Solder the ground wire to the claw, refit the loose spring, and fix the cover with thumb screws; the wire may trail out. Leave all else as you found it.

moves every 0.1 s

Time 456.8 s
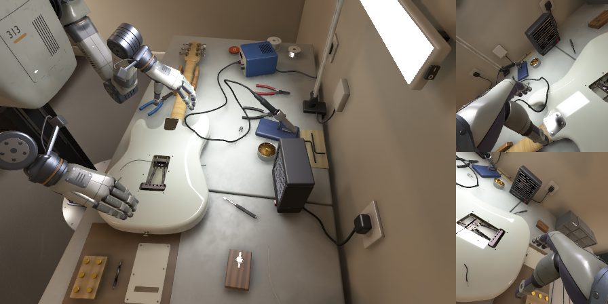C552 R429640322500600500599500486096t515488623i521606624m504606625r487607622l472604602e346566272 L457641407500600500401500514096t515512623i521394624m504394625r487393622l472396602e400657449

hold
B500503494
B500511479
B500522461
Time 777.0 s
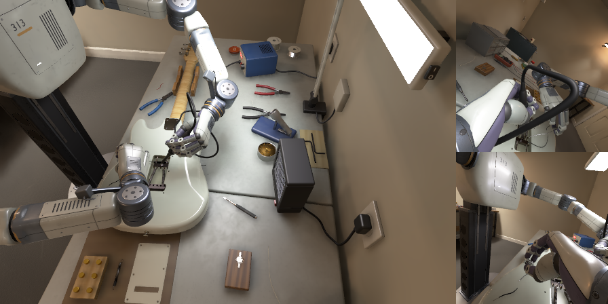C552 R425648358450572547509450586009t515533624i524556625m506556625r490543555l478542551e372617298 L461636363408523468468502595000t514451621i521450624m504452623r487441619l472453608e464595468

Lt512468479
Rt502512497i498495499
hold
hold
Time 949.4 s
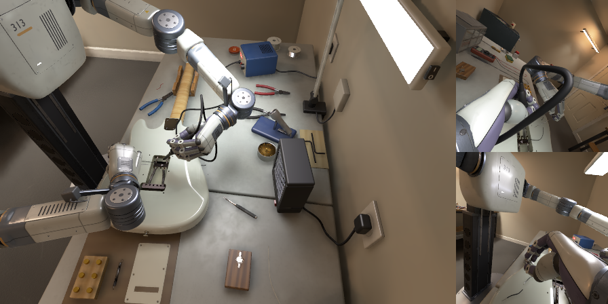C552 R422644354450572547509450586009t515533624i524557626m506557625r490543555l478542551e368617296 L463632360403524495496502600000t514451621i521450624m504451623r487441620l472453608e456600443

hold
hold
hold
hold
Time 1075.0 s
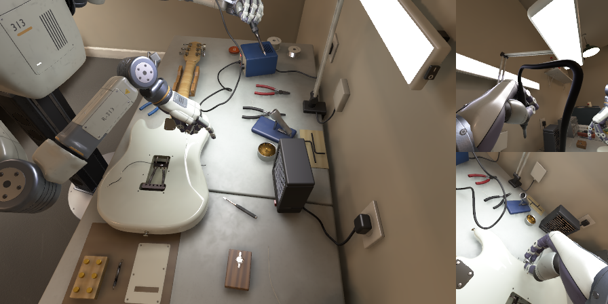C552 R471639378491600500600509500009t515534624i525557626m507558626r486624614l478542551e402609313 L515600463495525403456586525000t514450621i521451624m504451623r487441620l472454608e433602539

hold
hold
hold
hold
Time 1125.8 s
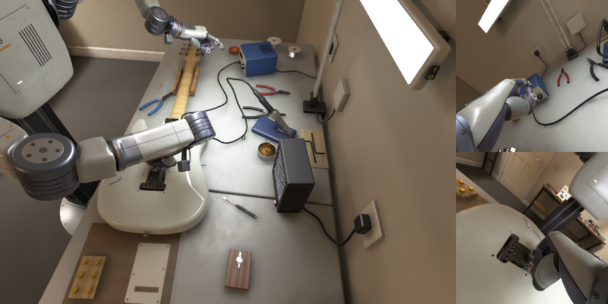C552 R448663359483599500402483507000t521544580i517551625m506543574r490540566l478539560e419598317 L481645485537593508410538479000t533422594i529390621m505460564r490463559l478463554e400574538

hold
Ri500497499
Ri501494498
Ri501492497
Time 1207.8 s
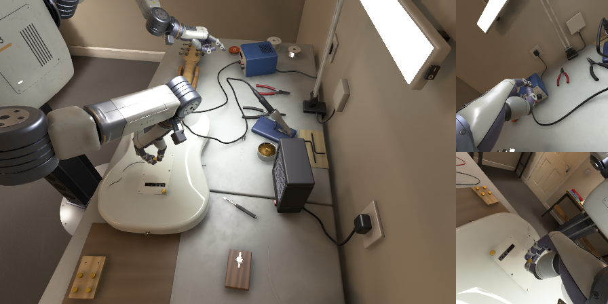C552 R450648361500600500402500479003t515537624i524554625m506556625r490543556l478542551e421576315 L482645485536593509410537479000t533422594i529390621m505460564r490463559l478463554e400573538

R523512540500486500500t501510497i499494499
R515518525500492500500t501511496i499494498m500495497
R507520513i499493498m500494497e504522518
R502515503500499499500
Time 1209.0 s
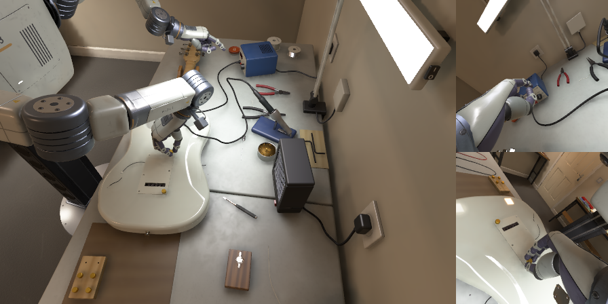C552 R457656372501600500406500466003t515537624i524553626m506556625r490543556l478542551e425586330 L482645485536593509410537479000t533422594i529390621m505460564r490463559l478463554e400573538

R500505499e499512499
R501503500
R501503500
R502501500
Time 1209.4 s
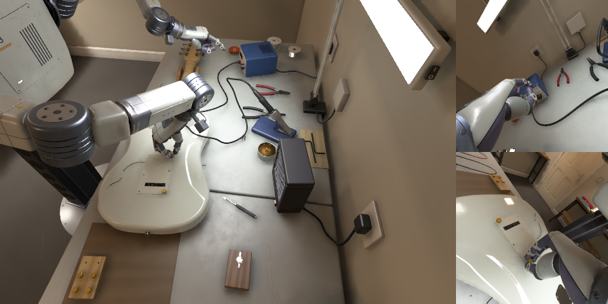C552 R457658371500600500406500466003t515537624i524553626m506556625r490543556l478542551e425589330 L482645485536593509410537479000t533422594i529390621m505460564r490463559l478463554e400573538

R502500500e500505501
Re499505499
hold
hold
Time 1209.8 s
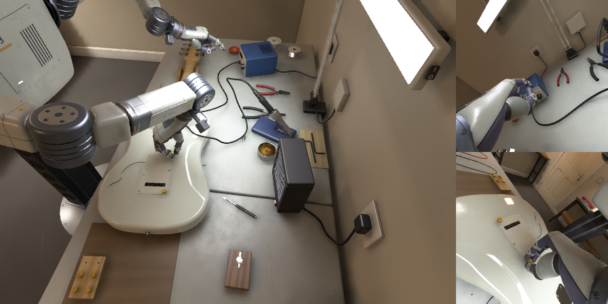C552 R458658371500600500406500466003t515537624i524553626m506556625r490543556l478542551e425590330 L482645485536593509410537479000t533422594i529390621m505460564r490463559l478463554e400573538

hold
Rt500510496i499495498m500495498
Rt501516494i498492497m500493497r500500501
Rt502518493i498491496m500491496
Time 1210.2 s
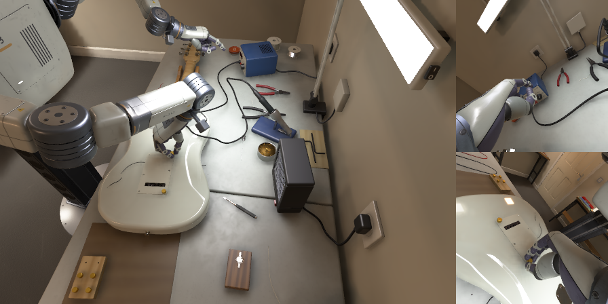C552 R458658371500600500406500466002t514538624i524553625m506556625r490543556l478542551e425590330 L482645485536593509410537479000t533422594i529390621m505460564r490463559l478463554e400573538

R501500500i498491497r500500499
hold
hold
R502500500t502518493i497491496m499490495
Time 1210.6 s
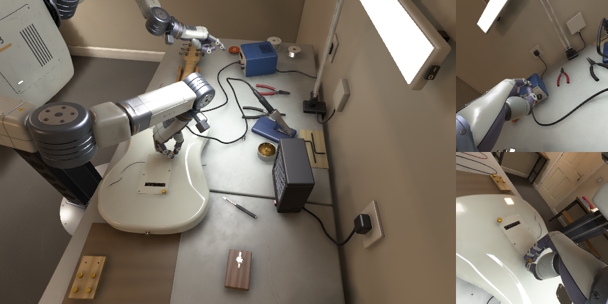C552 R458658371500600500406500466001t514538624i525552626m507557625r490543556l478542551e425590330 L482645485536593509410537479000t533422594i529390621m505460564r490463559l478463554e400573538

Rt503520492i496490496m499489495e499505500
Rt503523490i496489495m499488494
Rt503524490m499487494
hold
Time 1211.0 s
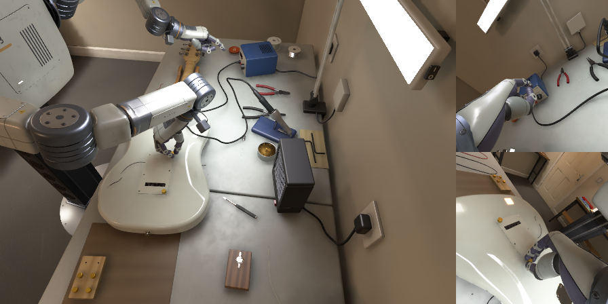C552 R458658371500600500406500466001t514538624i523552626m507557625r490543556l478542551e425592330 L482645485536593509410537479000t533422594i529390621m505460564r490463559l478463554e400573538

Rt504524490
hold
hold
R502500500
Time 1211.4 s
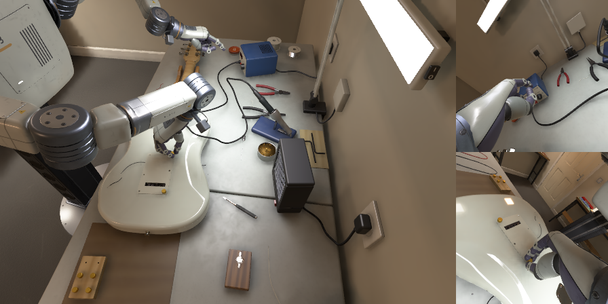C552 R458658371500600500406500466001t514538624i523552626m508557625r490543556l478542551e425592330 L482645485536593509410537479000t533422594i529390621m505460564r490463559l478463554e400573538

hold
R502500500
hold
hold
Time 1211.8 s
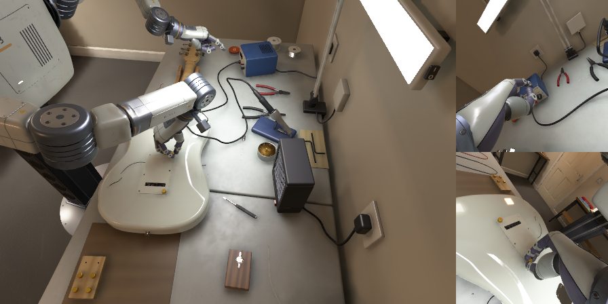C552 R458658371500600500406500466001t514539624i523552626m508557625r490543556l478542551e425592330 L482645485536593509410537479000t533422594i529390621m505460564r490463559l478463554e400573538

hold
hold
R501500500t505520492i498490496m498488494
R500500500t505517494i498492497m498490495
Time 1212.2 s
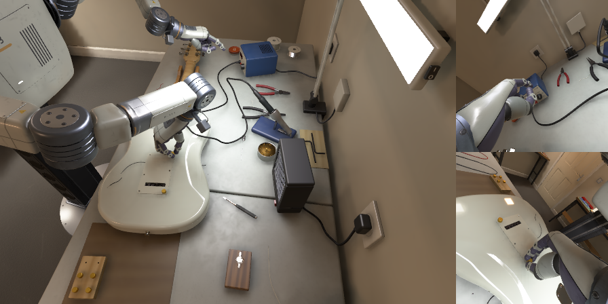C552 R458658371500600500406500466001t514538624i524552626m508557625r490543556l478542551e425592330 L482645485536593509410537479000t533422594i529390621m505460564r490463559l478463554e400573538

R499500500t504515494i498493497
R499500500t503514495m499492496
R499500500t502511497i498494498m499493497
Rt501508497i498495498m499495497
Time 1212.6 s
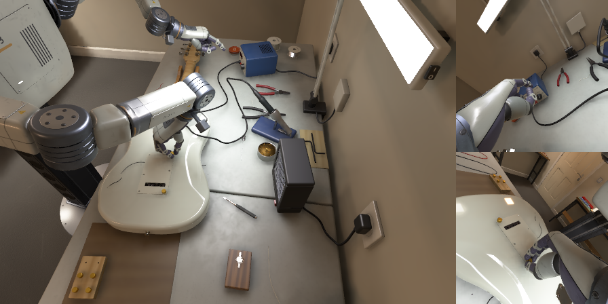C552 R458658371500600500406500466002t515538624i524553626m506556625r490543556l478542551e425592330 L482645485536593509410537479000t533422594i529390621m505460564r490463559l478463554e400573538

Rt501508497m499494497
Ri499495498
Rm500495498
Rt501508498
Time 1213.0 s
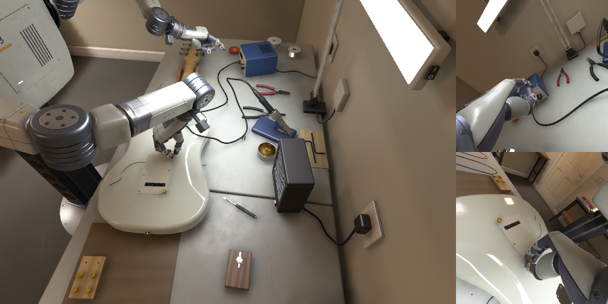C552 R458658371500600500406500466002t515538624i524553626m505556624r490543556l478542551e425592330 L482645485536593509410537479000t533422594i529390621m505460564r490463559l478463554e400573538

R500501500
R500503500
R500504500
R500503500
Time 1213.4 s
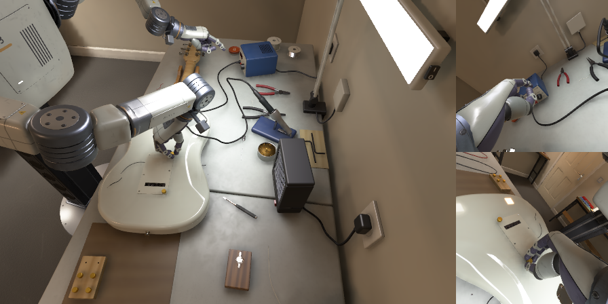C552 R458659372500600500406500466002t515537624i524553625m506556624r490543556l478542551e425592330 L482645485536593509410537479000t533422594i529390621m505460564r490463559l478463554e400573538

R500499500
hold
hold
hold
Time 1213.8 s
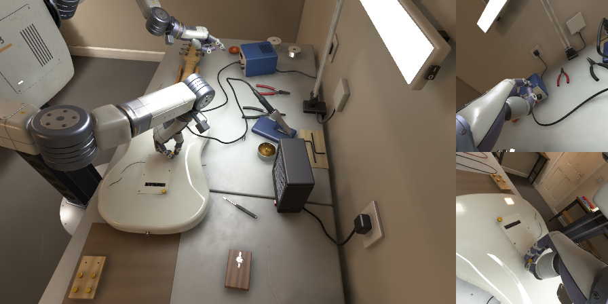C552 R458659372500600500406500466002t515537624i524553625m506556625r490543556l478542551e425592330 L482645485536593509410537479000t533422594i529390621m505460564r490463559l478463554e400573538

hold
R500499499
Rt501511496
R500500499500501500500t501513496i498495498m500494497
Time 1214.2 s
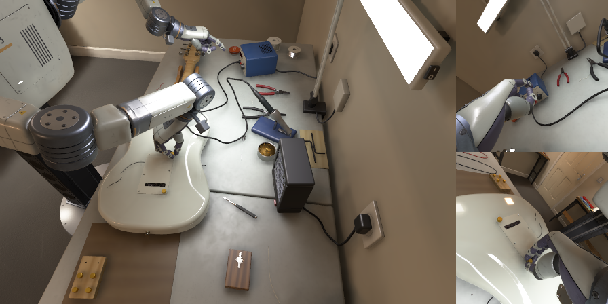C552 R458658371500600500406500466002t515537624i524553625m506556625r490543556l478542551e425592330 L482645485536593509410537479000t533422594i529390621m505460564r490463559l478463554e400573538

R500501499500512500500t501509497i499496499m500495498
R500501499500532500500
R499501499500550500500e491511474
R499501499501559500500t500509497i498495498
